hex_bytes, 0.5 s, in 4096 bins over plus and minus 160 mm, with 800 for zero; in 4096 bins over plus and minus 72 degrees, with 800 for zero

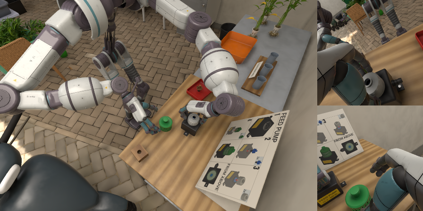R -37 730 414, 67 74 5, 7 0 -100, 109, tips 22 -7 153, 29 122 154, 6 122 154. L 161 724 415, 0 100 -1, 87 -1 -49, 66, tips 21 -15 153, 30 -101 155, 5 -100 155. Base. Camera 1674, -3 82 57, 100 3 0

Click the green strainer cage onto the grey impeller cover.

8008008008008008001558008008008008008008008008007F07FB7FE7F68071CD6FA80C7F0800800800800800800800800800800
